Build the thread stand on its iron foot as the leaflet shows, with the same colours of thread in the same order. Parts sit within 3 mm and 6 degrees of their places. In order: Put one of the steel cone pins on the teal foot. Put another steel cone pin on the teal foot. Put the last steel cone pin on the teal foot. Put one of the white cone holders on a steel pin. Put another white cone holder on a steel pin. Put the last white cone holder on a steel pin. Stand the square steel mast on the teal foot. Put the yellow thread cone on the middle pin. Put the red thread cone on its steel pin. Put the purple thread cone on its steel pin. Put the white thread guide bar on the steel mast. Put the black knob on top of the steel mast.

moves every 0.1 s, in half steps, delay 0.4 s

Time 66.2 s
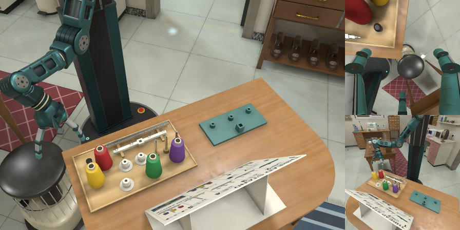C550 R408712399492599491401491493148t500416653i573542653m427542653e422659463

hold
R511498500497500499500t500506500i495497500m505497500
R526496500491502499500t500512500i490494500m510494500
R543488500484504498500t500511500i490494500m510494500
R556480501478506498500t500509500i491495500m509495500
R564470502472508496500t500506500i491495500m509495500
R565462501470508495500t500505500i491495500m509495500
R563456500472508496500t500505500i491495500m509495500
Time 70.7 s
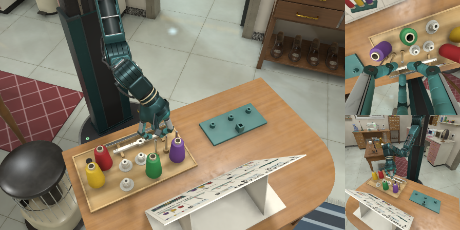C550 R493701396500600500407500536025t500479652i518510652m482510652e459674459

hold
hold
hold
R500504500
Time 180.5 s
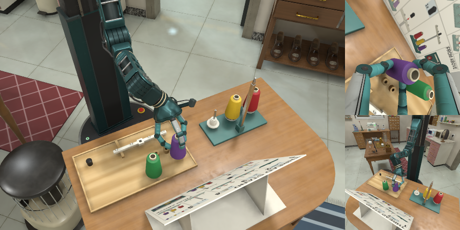C550 R512711395533577445439473425049t500468652i529517652m471516652e458667475

R565442553503484501500
R566452561503484501500
R565466568501486502500
R563480574501486502500
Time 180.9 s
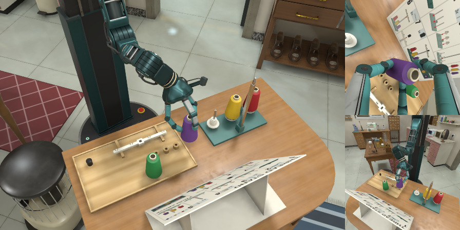C550 R522693401537577449446473420049t500468652i529517652m472516652e462665472

R556496574502488499500
R544512564502490499500
R530524546502492499500
R515530526
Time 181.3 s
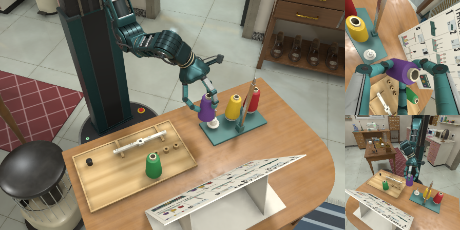C550 R535684413541578454455473415049t500468652i529517652m472516652e470664474

R507526512500496500500
hold
hold
R498500501
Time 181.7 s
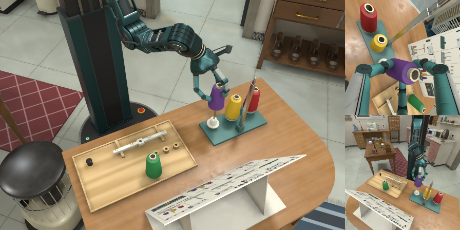C550 R545687428544579458462474411049t500468652i529517652m472516652e473665479

Rm509494497
R500506500m509494497
R500524500m508493497
R500544500m508493497
R500558500m508493497
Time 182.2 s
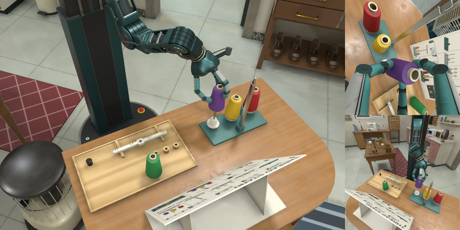C550 R546690429545579458463474411049t500468652i529517652m472516652e472666481

R500562500m508493497
R498550501m508493497
R498534501m508493497
R498524501m508493497
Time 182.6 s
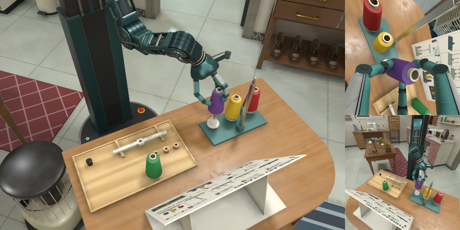C550 R546695429545579459463474411049t500468652i529517652m472516652e471667482

R500514500m508493497
Rm508493497
R500500500i493495498m508493497
Ri493495498m508493497
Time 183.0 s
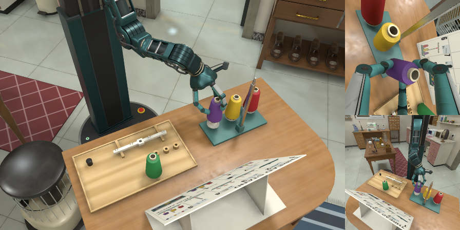C550 R546706429545579458463474411049t500468652i529517652m472516652e469668484

Ri493495498m508493497
R498504501i493495498m508493497
R498514501i493495498m508493497
R500522500t500505499i496497499m505496498
R500516500t500501500i499499500m501499500
R500508500t500499500i501500500m499500500
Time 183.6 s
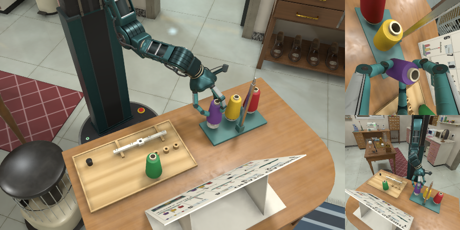C550 R546708429545579458463474411049t500468652i529517652m472516652e469669484

Rt500499500i501501500m499501500
Rt500498500i502501500m498501500
Rt500497500i502501500m498501500
Rt500492500i506504500m493504500
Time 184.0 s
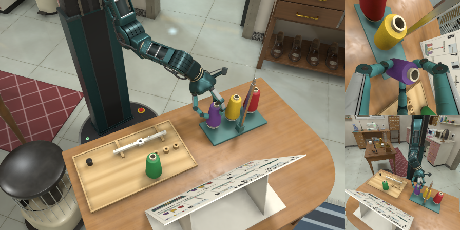C550 R546712429545579459463474411050t500467653i530517652m471517652e468669485

Rt500491500i507504500m492504500
Ri505503500
hold
hold
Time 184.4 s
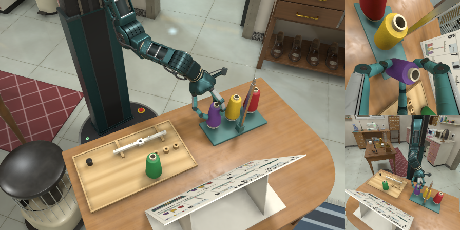C550 R546712429545579458463474411056t500464653i532519652m469518653e468669485

R495480504502502499500
R489456509501506497500t500503500i498499500m503498500
R476436514500516496500t500509500i493496500m508496500
R461426516502526495500t500502500i498499500m502499500
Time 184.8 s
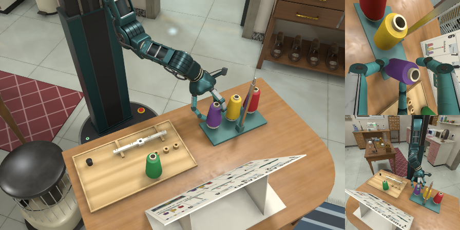C550 R546712429545579458463474411071t500456653i538522652m462522653e468669485

R445430514504530494500t500505499i493496499m507496499
R435442510504532494500t500504500i498499500m503498500
R428458504507534495500i496498500m504497500
R425472496509536496500t500504500i497498501m503498500
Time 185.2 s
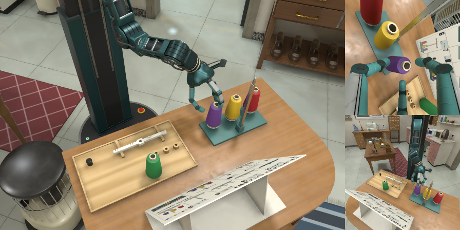C550 R542701431543578455455476414062t500461653i534520652m466520653e466670487

R425484490511534495500i498499500
R425494485512534497500t500506498i493496498m507496498
R427504480513534499500t500501500i499499500m501499500
R432508476514532498500t500504499i495497499m504497499
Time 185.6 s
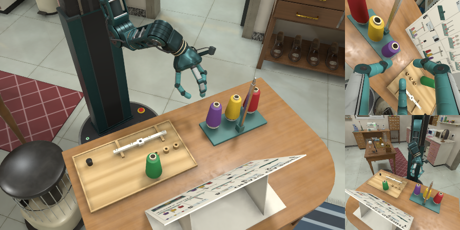C550 R527689432535579449434482427053t500466653i531518652m470517652e460673492

R436514475517530499500t500498501i502501501m497501501
R438518471518530501500
R441522468520530501500
R444524464522530502500
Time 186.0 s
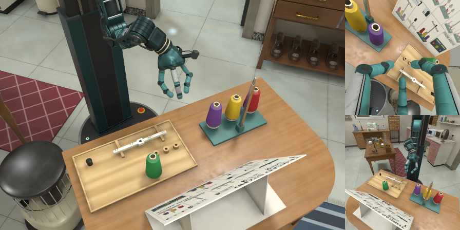C550 R510689429523583449417490445044t500469652i527515652m474515652e454675495

R446530464522528502500
R450534462522526502500
R454540463525526503500
R459544463525526503500
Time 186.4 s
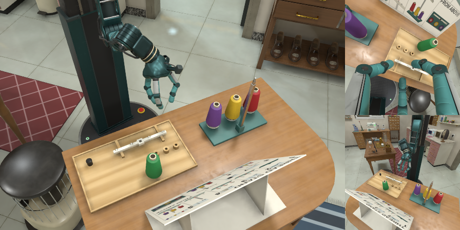C550 R496693423513590458407497464048t500468652i528516652m472516652e451675493

R463552463525524503500
R468560465525522503500
R475566471524522501500
R483568479522520502500
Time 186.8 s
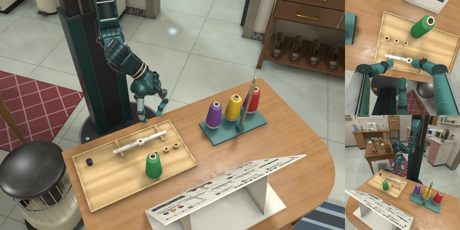C550 R486702415505597474401500484048t500468652i528516652m472516652e450673486

R491556489516514502500
R498538494509508501500
R499520498
hold
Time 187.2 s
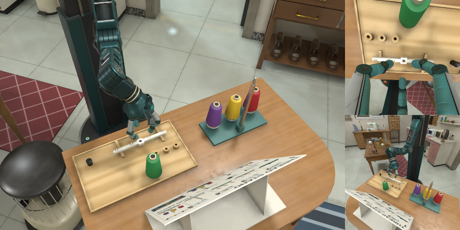C550 R479715408501600493400501501048t500468652i528516652m472516652e450670477

R500500500500500500500
hold
R500500500
R500502500t500503500i498499500m502499500
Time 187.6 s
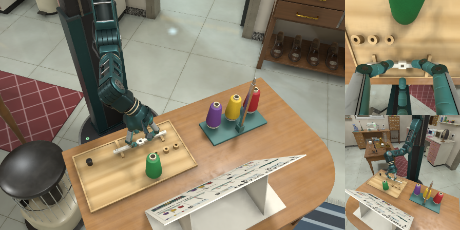C550 R478723407500600500400500506048t500468652i528516652m472516652e450668473

R500512500t500505500i496498500m504498500
R500524500
R500530500t500505500i496498500m504498500
R500530500t500505500i496498500m504498500
R500522500t500505500i496498500m504498500
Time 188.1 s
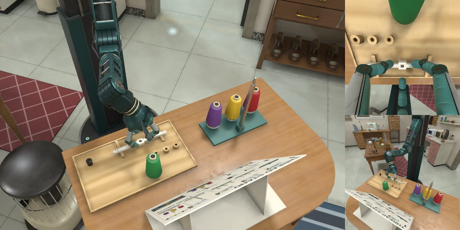C550 R478723407500600500400500506047t500468652i528516652m472516652e450668473

R500512500t500505500i496498500m504498500
R500506500t500505500i496498500m504498500
Rt500505500i496498500m504498500
Rt500505500i496498500m504498500
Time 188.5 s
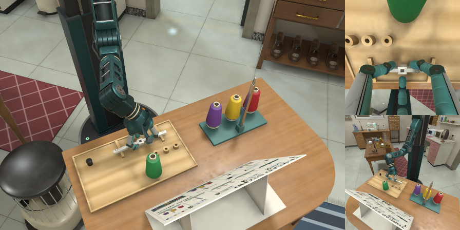C550 R478729407500600500400500506036t500475652i523513652m477514652e450668473

Rt500499500i496498500m500500499
Rt500503499i497498499m504498498
Rt500509495i490494494m512493494
R501496502t500514494i486492492m516491492
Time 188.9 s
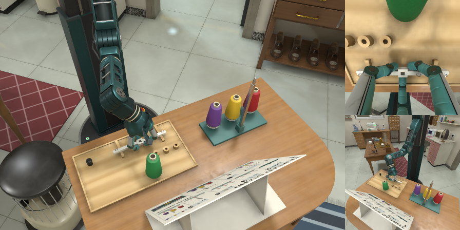C550 R478731407500600500400500506026t500480653i519511652m480511653e450668473

R501476502m515491493
R503452501t500511495
R515426500
R529408501t500512495i486492493
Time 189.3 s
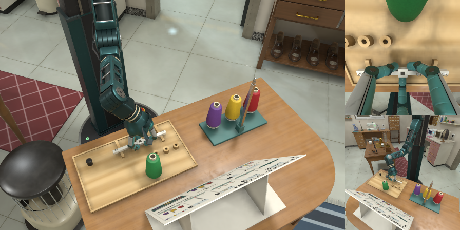C550 R478731407500600500400500506024t500481653i517510652m481511652e450668473

R545402503
R557406507t500513494i484491492m517490491
R566414508t500515492i482490490m519489489
R572416507t500516492i481489489m520488489
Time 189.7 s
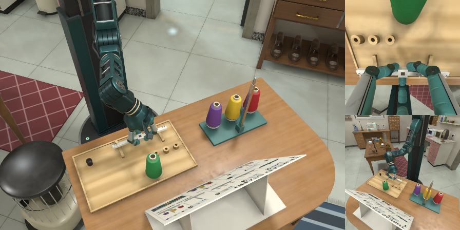C550 R480721407500600500400500506022t500482652i517510652m482510652e450668474

R575420510t500513494i484491492m517490491
R578424511t500510495i487493493m514491493
R581426512
R583428513
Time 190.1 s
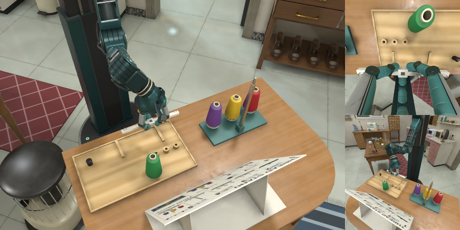C550 R491700409500600500400500506022t500483652i517510652m482510652e456665469

R586432514t500511495
R589436516499500498500
R591438517
R591440517
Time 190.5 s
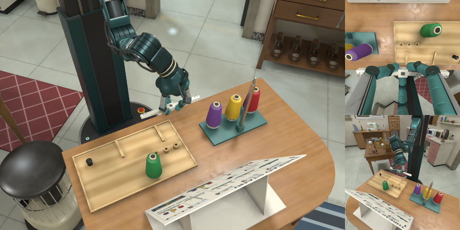C550 R508683411500600500400500506022t500482652i517510652m482510652e466659464

R592444518
R596448519
R599452520
R599458520t500512495i486492493m515491493
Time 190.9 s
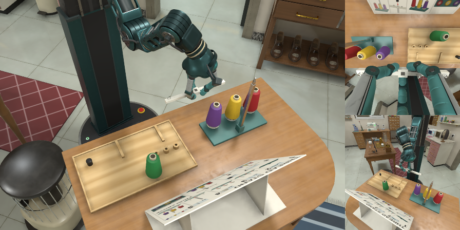C550 R525670414500600500400500506022t500482652i517510652m482510652e480649460

R596472519t500513494i484491491m517490491
R592486518t500515493i482490490m519488490
R573506515t500516492i481489489m520488488
R552522511m520488489
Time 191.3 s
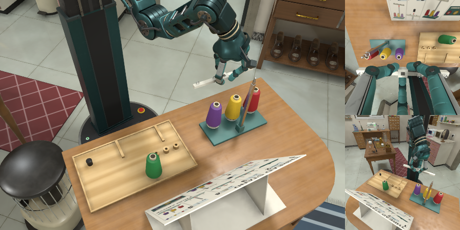C550 R549657419500600500400500506022t500482652i517510652m482510652e494637459

R528532506
R512534502
R504522500t500513494i484491491m517490491
R500508500t500510495i487493493m514491493
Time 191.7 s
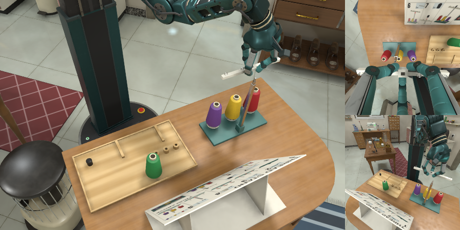C550 R569654423500600500400500506021t500483652i517510652m482510652e505625461

Rm514491493
Rm514491493
R500500500t500511495m514491493
R500506500499498498500
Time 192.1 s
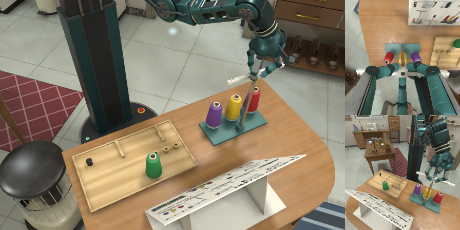C550 R573660424500600500400500506022t500483652i517510652m482510652e506625463

R499514498499496498500
R499520498
R500524500500498500500
R500524500
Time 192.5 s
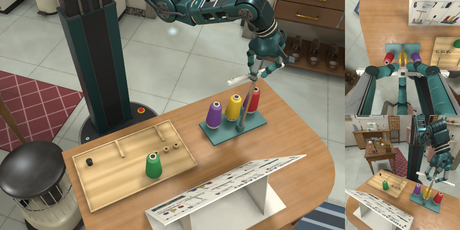C550 R573660424500600500400500506022t500482652i517510652m482510652e506625463

R500520500
R498512501
hold
hold
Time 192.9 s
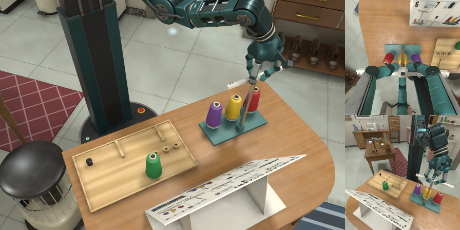C550 R573664423501600499400501504022t500482652i517510652m482510652e505627463

hold
R502506499
R502512499t500508496i490495495m511493495
R500512500t500503499i497498499m504498499
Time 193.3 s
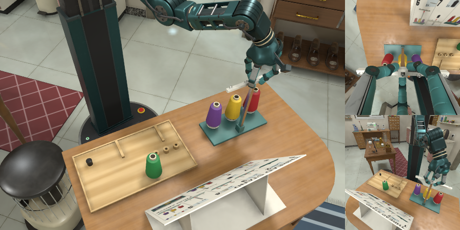C550 R573667424501600499400501504022t500482652i517510652m482510652e504629464

R498508501t500499500i501500500m499500500
R500504500t500499500
R500502500t500498500i501501500m499501500
Rt500498500i502501500m498501500
Rt500493500i505503500m495503500
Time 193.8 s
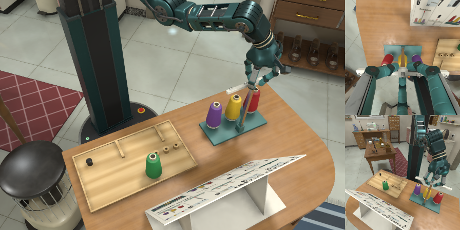C550 R573669423501600499400501504023t500482652i517510652m482511653e504629464

Rt500491500i507504500m493504500
Rm496503500
hold
R500490500
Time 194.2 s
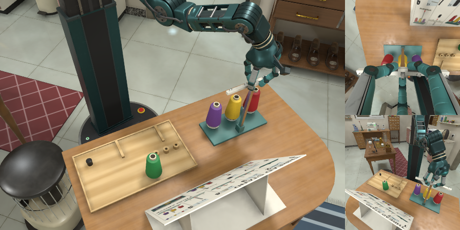C550 R573670423501600499400501504027t500480652i519511652m480512653e504629464

R500468500
R496444500497500499500t500504500i497498500m503498500
R488422496491502495500t500504499i496498499m505497498
R477414490485502491500t500501500i500500501m501499500
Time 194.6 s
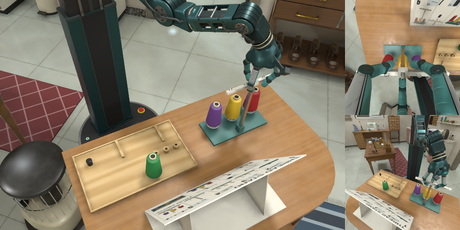C550 R573670423501600499400501504042t500471652i525515652m474515653e504629464

R458424483483504490500t500501500i499499500m502499499
R437444474478504489500t500507498i492495497m509495497
R419466466476506488500t500501500i499499500m501500500
R405486463475506486500
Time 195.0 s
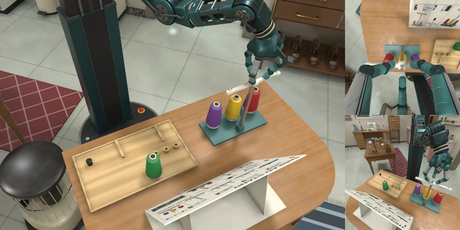C550 R572659423503600496400503504037t500474652i524514652m476514653e505628463

R398504462472506485500i503502502
R394518463472506485500
R395528465475508486500
R398534466478508488500
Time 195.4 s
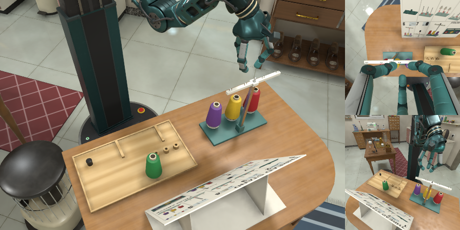C550 R559645417512597479401514506027t500478651i519511651m482510651e498636463

R398540468481508491500
R399542470484508492500
R402544471488508492500
R402548473491508493500
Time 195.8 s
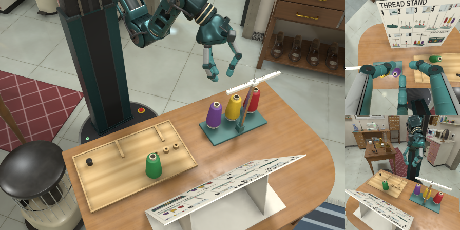C550 R537648409522589459404527507034t500475652i522513653m478512652e481653465

R403552475494508496500
R403554475499508498500
R404554477504508500500
R405556479510510503500
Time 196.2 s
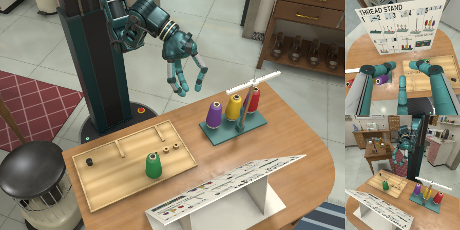C550 R515657402526581447407535509034t500475652i522513653m478512652e463665473

R407556480512508504500
R409558479515508505500
R410560481520508507500
R411562483525508509500
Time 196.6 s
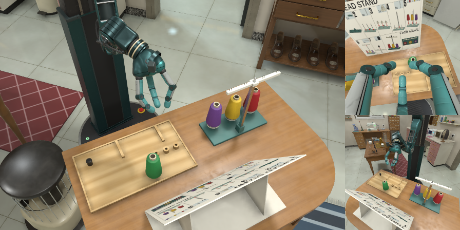C550 R493668396525580445408538514034t500475652i522513653m478512652e451671480

R411564483528508510500
R413566484528506510500
R414568486528506510500
R417572488531506511500
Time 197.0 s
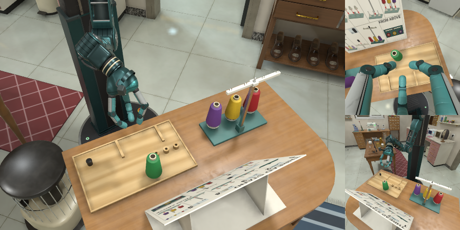C550 R475680392520585452409534522034t500475652i522513653m478512652e444671480

R422576489531506513500
R431578489531506511500
R442578491526506511500
R457572496521504509500
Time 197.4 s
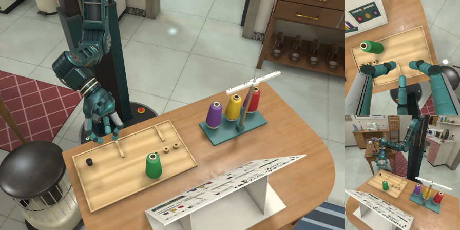C550 R453696389511595472408520534034t500475652i522513653m478512652e439667472

R478558498510502504500
R492538501503500503500
R497518503
hold
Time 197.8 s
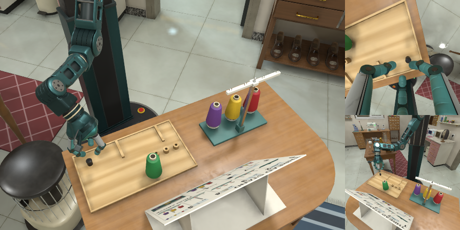C550 R437714387502600494409504540034t500475652i522513653m478512652e434661462

hold
R500514500
R500526500499502498500t500502501i497498500m501499501
R500532500t500504501i495497500m503498501
